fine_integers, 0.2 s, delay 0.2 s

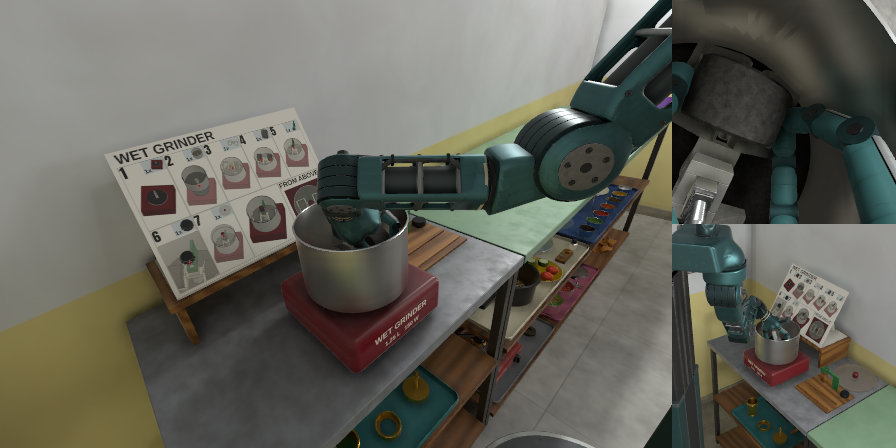R 214 416 159, 37 -44 -82, -71 -70 6, 44, tips 0 -76 150, 6 4 150, -7 4 151. Base. Camera -311 418 514, 86 15 -49, 10 -99 -12
21437,41647,15907,25480,-10340,7709,4407,0,-7612,15038,629,363,15024,-661,381,15086,0,0,0

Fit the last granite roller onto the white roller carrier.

21475,41552,15946,25481,-10353,7725,7542,0,-9506,14601,1687,985,15052,-2171,1276,14985,-1,0,-4
